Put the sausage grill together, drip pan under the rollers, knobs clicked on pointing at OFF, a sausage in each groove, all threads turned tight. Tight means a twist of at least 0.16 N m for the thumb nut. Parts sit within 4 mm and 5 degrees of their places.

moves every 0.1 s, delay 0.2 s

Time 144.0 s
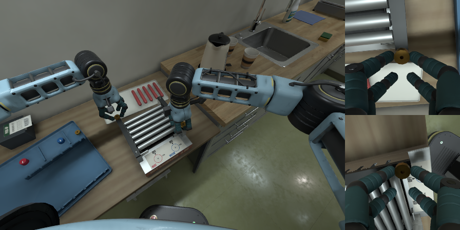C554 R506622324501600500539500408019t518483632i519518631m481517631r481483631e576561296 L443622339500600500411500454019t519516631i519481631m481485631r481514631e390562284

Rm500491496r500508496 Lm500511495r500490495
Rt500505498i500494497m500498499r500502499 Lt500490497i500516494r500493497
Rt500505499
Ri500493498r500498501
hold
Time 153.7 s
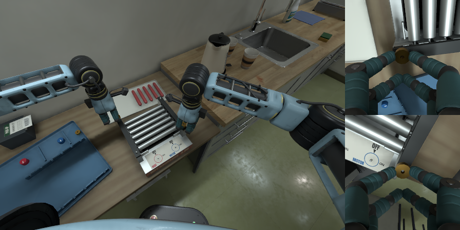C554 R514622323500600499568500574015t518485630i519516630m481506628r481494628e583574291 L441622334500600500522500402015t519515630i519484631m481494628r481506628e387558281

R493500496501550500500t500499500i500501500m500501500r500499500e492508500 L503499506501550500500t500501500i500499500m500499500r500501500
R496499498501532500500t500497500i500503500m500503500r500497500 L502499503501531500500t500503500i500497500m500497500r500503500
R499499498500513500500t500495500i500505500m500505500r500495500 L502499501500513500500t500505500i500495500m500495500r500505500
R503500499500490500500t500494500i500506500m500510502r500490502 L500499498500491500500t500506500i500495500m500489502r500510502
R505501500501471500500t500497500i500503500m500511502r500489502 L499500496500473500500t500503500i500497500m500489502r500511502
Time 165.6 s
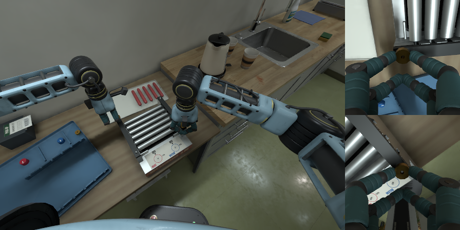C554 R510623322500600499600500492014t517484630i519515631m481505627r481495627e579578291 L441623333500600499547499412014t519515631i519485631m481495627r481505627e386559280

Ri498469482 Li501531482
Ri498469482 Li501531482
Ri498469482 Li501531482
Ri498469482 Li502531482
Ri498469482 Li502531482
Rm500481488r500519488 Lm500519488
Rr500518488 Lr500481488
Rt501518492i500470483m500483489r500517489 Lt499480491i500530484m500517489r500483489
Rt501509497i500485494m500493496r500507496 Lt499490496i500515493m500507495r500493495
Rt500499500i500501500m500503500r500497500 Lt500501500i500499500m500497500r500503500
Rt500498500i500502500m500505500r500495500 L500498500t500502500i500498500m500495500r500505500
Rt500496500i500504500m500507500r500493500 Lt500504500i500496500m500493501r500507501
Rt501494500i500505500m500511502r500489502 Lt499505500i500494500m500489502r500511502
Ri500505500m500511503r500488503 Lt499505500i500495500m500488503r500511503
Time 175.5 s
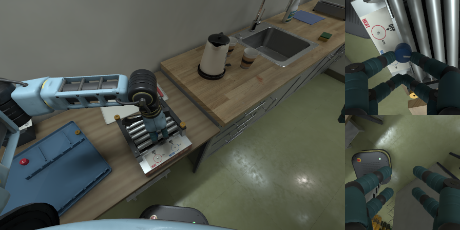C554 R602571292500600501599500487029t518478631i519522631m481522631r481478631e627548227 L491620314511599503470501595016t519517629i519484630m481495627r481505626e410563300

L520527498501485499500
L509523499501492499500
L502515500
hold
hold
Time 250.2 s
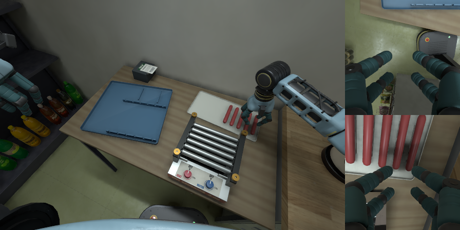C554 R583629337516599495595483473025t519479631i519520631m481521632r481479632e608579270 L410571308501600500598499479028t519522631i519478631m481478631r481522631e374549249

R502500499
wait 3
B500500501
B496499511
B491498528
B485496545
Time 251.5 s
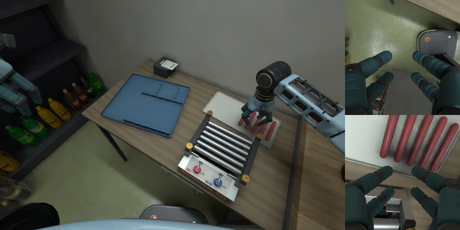C554 R584629337516599496595483473025t519479631i519520631m481521632r481479632e608579272 L410570308501600501598499479028t519522631i519478631m481478631r481522631e374549248

hold
hold
hold
hold
R500499498
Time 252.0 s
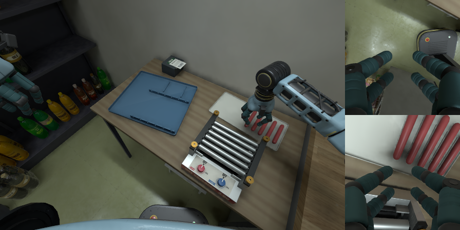C554 R584630336516599495595483473025t519479631i519520631m481521632r481479632e608578270 L410571308501600500598500479028t519522631i519478631m481478631r481522631e373549249

hold
hold
hold
hold
R503502503500503499500
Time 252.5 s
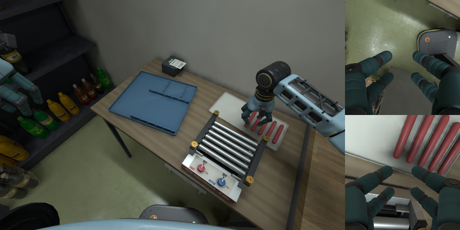C554 R584630336516599495595483473025t519479631i519520631m481521632r481479632e609579270 L410571308501600500598500479028t519522631i519478631m481478631r481522631e374549249

R506505509499508498500
R511510519499514497500
R516514527498520495500
R519517531498523494500
R519517530498524494500
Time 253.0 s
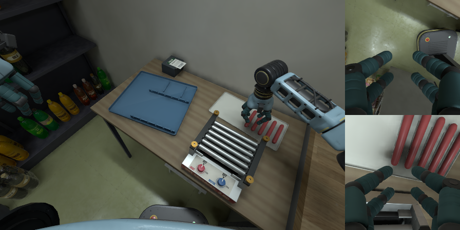C554 R586632341518598492591481463025t519479631i519520631m481521632r481479632e606579273 L410571308501600500598500479028t519522631i519478631m481478631r481522631e374549249

R515513524498519495500
R511509517499514496500
R506504509
hold
hold
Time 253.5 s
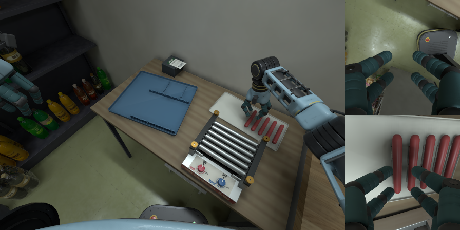C554 R593638352521596482574472438025t519479631i519520631m481521632r481479632e590577286 L410571308501600500598500479028t519522631i519478631m481478631r481522631e374549249

hold
hold
R501506499
R502512499500501500500
R502517499
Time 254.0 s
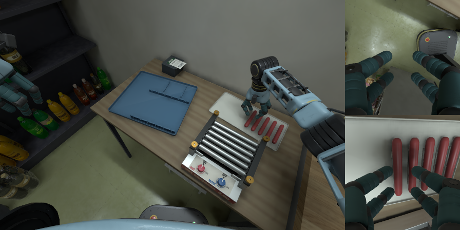C554 R593638352521596482574472438025t519479631i519520631m481521632r481479632e590577286 L410571308501600500598500479028t519522631i519478631m481478631r481522631e374549249

R501518499
R500517499
R500514499
R500509499
hold
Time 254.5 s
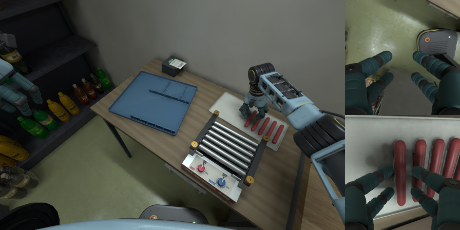C554 R593646352521596482573472437025t519479631i519520631m481521632r481479632e587579287 L410571308501600500598500479028t519522631i519478631m481478631r481522631e374549249

hold
Rt500505500i500496500m500494499r500506499
hold
Rt500505500m500494500r500506500
Rt500505500i500496500m500495500r500505500
Rt500505500i500496500m500495500r500505500
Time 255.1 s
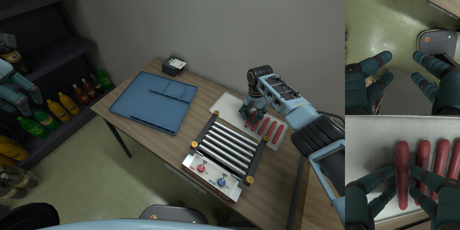C554 R594648353521596482573472437018t519483631i519517631m481516631r481484631e586580287 L410571308501600500598499479028t519522631i519478631m481478631r481522631e374549249

Rt500505500m500500499r500500499
Rt499500500i500496501
Rt500503498i500497499m500494498r500505498
Rt500506497i500493497m500488496r500510497
Ri500493496m500490497
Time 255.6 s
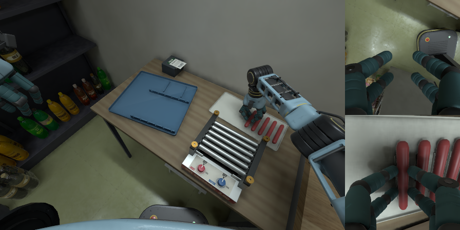C554 R594647353521596482573472437012t519486632i519514632m481515631r481486631e586580287 L410571308501600500598499479028t519522631i519478631m481478631r481522631e374549249

Ri500493497
hold
hold
R501492499
R500484498500499500500
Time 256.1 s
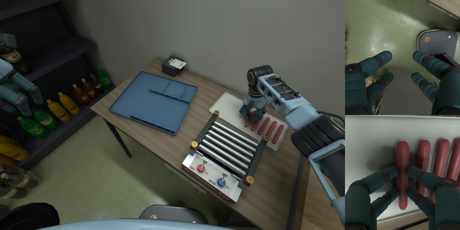C554 R594647353521596482573472437010t519487631i519513630m481513631r481488631e586580287 L410571308501600500598499479028t519522631i519478631m481478631r481522631e374549249

R495475494501493501500
R489470488502484502500
R482467479502472504500e539498475
R475466472502463506500
R470466466501456508500
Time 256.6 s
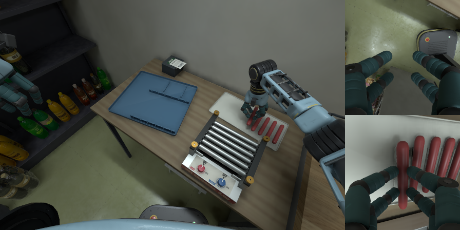C554 R590637350522597488583475450010t519488631i519514630m481513631r481488631e596579281 L410571308501600500598499479028t519522631i519478631m481478631r481522631e374549249

R467466464500453509500
R466467464499451509500
R465470463498451509500
R464474463497451509500
R464480463496452509500e512492488
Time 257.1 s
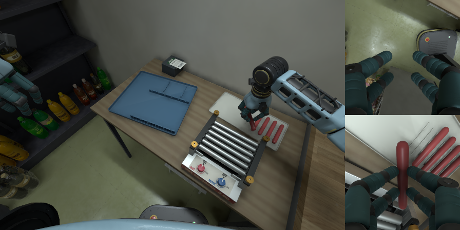C554 R576623336514599503598486516010t519488631i519514630m481513631r481488631e610577270 L410570308501600500598499479028t519522631i519478631m481478631r481522631e374549249

R467491465495454508500e508494492
R470501469495458506500
R476508476495466505500
R483509483496476504500
R491506490497487502500
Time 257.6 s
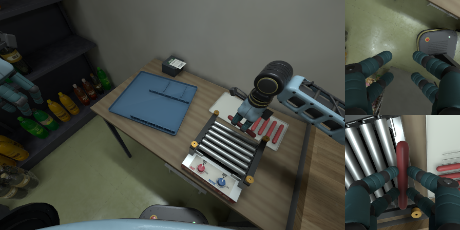C554 R562619322502600502568497573010t519488631i519514630m481513631r481488631e613575266 L410571308501600500598499479028t519522631i519478631m481478631r481522631e374549250

hold
hold
R500500499500500501500
hold
hold
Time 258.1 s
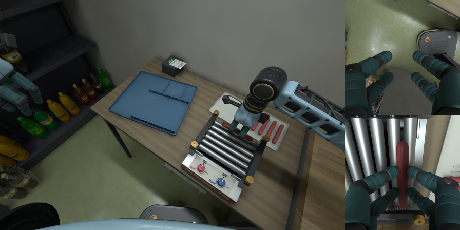C554 R559621319500600500559500581010t519488631i519514630m481513631r481488631e613576266 L410571308501600500598500479028t519522631i519478631m481478631r481522631e374549249

R500505498500499500500
R499510498499499499500
R499513498
R500512499
R501508500
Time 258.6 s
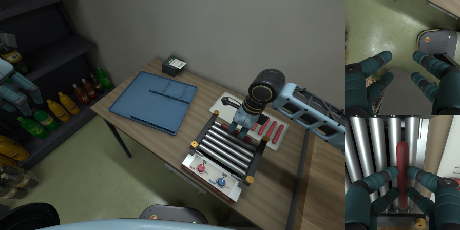C554 R559624319500600499558501581010t519488631i519514630m481513631r481488631e613577266 L410571308501600500598500479028t519522631i519478631m481478631r481522631e374549250

Rt500503499i500495498m500493498r500507498
R500500499t500501499i500498499m500498499r500502499
R499499498t500499500i500501500m500501500r500499500
Rt500497500i500503500m500503500r500497500
Rt500496500i500504500m500504500r500496500
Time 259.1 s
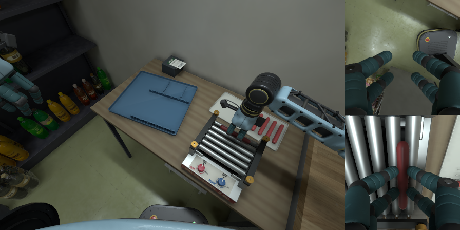C554 R559626319501600499559501581012t519487631i519515631m481514631r481487631e612577266 L410571308501600500598500479028t519522631i519478631m481478631r481522631e374549250

hold
Ri500501500
Rt500498500r500498500
R501498499r500498500
R500492498i500501500
R500485499500499500500
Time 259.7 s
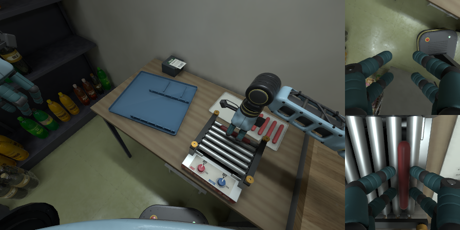C554 R559626319501600499558501581020t519482631i519518631m481518631r481483631e613577266 L410571308501600500598499479028t519522631i519478631m481478631r481522631e374549249

R504479501500495501500
R510476506499489501500t500498500i500502500m500503500r500497500
R521478513497479502500
R530484520495469502500r500498500
R538497526493462502500
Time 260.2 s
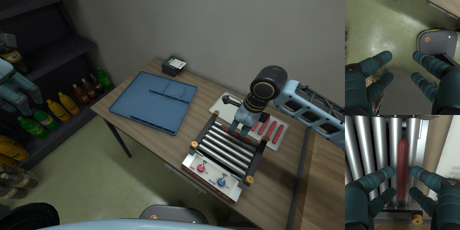C554 R561618320500600498551502586023t519481631i519519631m481519631r481480631e613574267 L410571308501600500598499479028t519522631i519478631m481478631r481522631e374549250

R542511529492458502500
R544522531492456501500
R545528531492455500500
R544532530493454498500
R543534529493454497500
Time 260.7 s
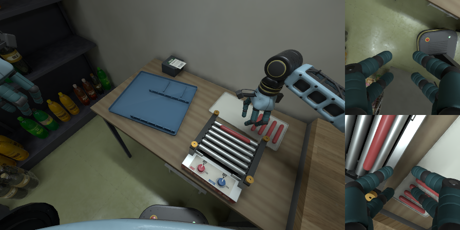C554 R577621332501599486495514599025t519480631i519520631m481521631r481479631e610572272 L410570308501600500598500479028t519522631i519478631m481478631r481522631e374549249

R540534527494456496500
R536531525495459495500
R528525519497468495500
R520517513498477496500
R512509507499487497500
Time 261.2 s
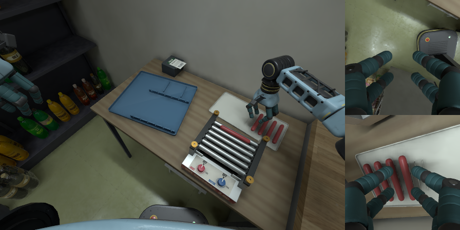C554 R595635344515597480437525573025t519480631i519520631m481521631r481479631e601573281 L410570308500600500598500479028t519522631i519478631m481478631r481522631e374549249

hold
hold
hold
hold
R500506498501500500500t500501500i500497499m500496499r500503499
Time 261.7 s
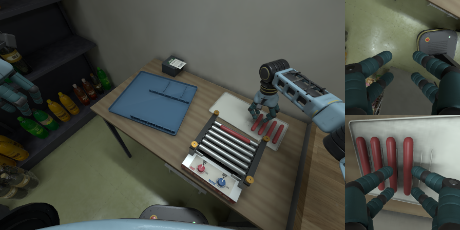C554 R599638347521596482427528562025t519480631i519520631m481521631r481479631e599573282 L410570308501600500598500479028t519522631i519478631m481478631r481522631e374549249

R499513498t500505499i500492498m500491498r500509498
R499518498t500501500i500498500m500497499r500503499
R499518498t500499501i500502501m500502501r500498501
R500517498m500504501
R500515498
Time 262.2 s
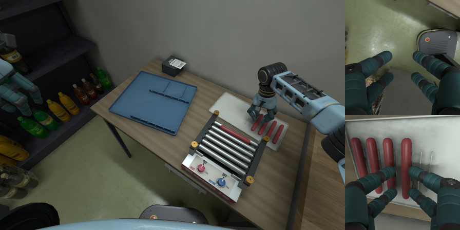C554 R599643347521596482427527562018t519482630i519516630m481516630r481484630e598575282 L410570308501600500598500479028t519522631i519478631m481478631r481522631e374549249

R501509499
hold
R500501499
R500501499t500506500i500496501m500496501r500505500
hold
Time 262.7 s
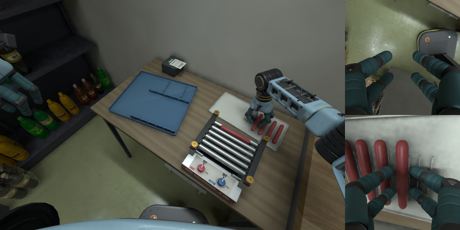C554 R599647347521596483427527562022t519480631i519519631m481519631r481480631e597577282 L410571308501600500598499479028t519522631i519478631m481478631r481522631e374549249

Rt500506500i500496501m500496501r500505500
Ri500495500m500495500r500505500
Rt500501500i500494500m500494500r500505500
R500500499t500504498i500495498m500495498r500504498
Rt500507497i500491496m500491496r500508496
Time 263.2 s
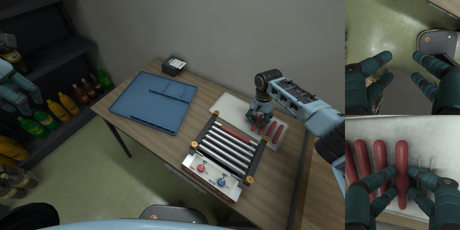C554 R599647347521596482427527562013t519485632i519514632m481514632r481485632e597577282 L410570308501600500598500479028t519522631i519478631m481478631r481522631e374549249

Rt500509496i500490495m500490495r500510495
Rt500508497
hold
Rt500507498i500490496m500490496r500509497
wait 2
R500491499e503493501
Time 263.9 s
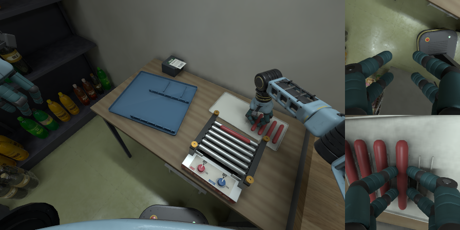C554 R599648347521596482427527562010t519487631i519513631m481513631r481486631e596577282 L410570308501600500598500479028t519522631i519478631m481478631r481522631e374549249

R499482498501501500500
R494470494502508502500
R487463487504517504500
R478456480507528506500
R471453474509536507500
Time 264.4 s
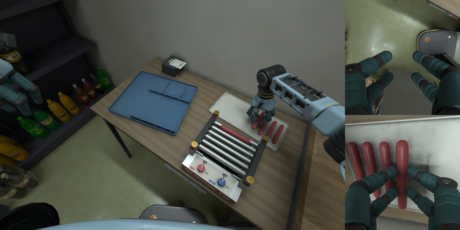C554 R597639345518597483432524569010t519487631i519513631m481513631r481486631e601574280 L410570308501600500598499479028t519522631i519478631m481478631r481522631e374549249

R466451471511541507500
R464453469512543506500
R461459467513543505500
R458469465513543503500e518494476
R453484462513543501500
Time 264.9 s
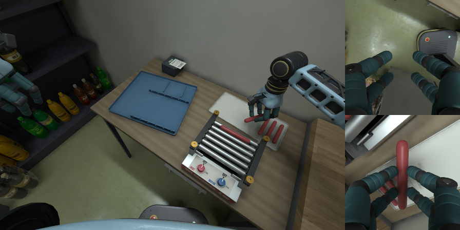C554 R582619334503600496481505598010t519487631i519513631m481513631r481486631e614571267 L410570308501600500598499479028t519522631i519478631m481478631r481522631e373549249

R450497460513543500500
R450508460512541499500
R454514464511538498500
R464514471509530498500
R474510480506521498500
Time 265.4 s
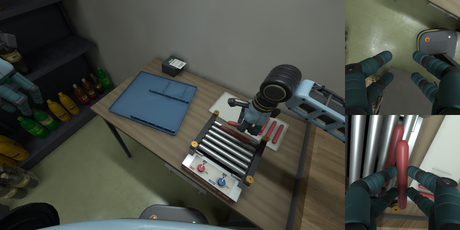C554 R561618318508599513542485590010t519487631i519513631m481513631r481486631e616573263 L410571308501600500598499479028t519522631i519478631m481478631r481522631e374549250

R486505488503512499500
hold
hold
hold
hold
